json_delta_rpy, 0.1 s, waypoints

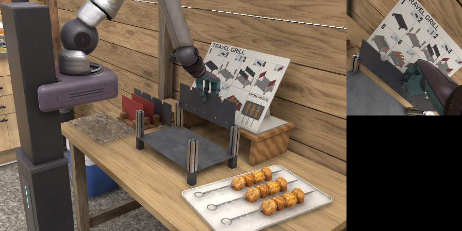R 523 -91 228, 11 1 -99, 98 15 11, 0, tips 15 40 124, 22 52 126, 4 51 125, -12 49 121, -28 49 109. Base. Camera -404 -1077 686, 57 73 -37, 79 -61 2

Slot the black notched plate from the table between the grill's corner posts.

{"arm": {"position": {"x": 0.9, "y": -0.6, "z": -55.8}, "thumb": {"thumb_x": 0.3, "thumb_y": 34.1, "thumb_z": -19.0}, "index": {"index_x": -3.8, "index_y": -28.0, "index_z": -15.0}, "middle": {"middle_x": 0.4, "middle_y": -6.4, "middle_z": -3.3}, "ring": {"ring_x": 0.4, "ring_y": -5.4, "ring_z": -2.2}, "little": {"little_x": 0.1, "little_y": 0.0, "little_z": 0.0}}, "base": {"forward": 0.2, "left": 0.3, "turn_left": 0.0}}
